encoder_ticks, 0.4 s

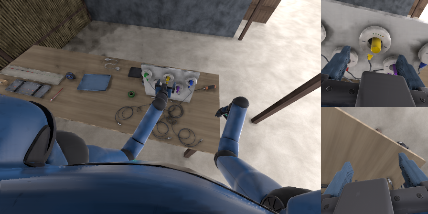R joints 14 19 83 0 -101 37, 538 -326 125, 0 0 -100, -77 -64 0, 94. L joints -18 3 103 -29 -37 30, 648 98 284, 96 -1 -28, -1 -100 1, 94. Torso joints 792. Base. Camera 98 15 902, 50 11 -86, 22 -97 0
2202,2260,2987,2048,899,2467,94,1842,2083,3220,1719,1629,2385,94,792,0,0,2048

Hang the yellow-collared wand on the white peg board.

2201,2262,2983,2048,901,2467,94,1787,1949,3375,1660,1584,2440,94,792,0,0,2048
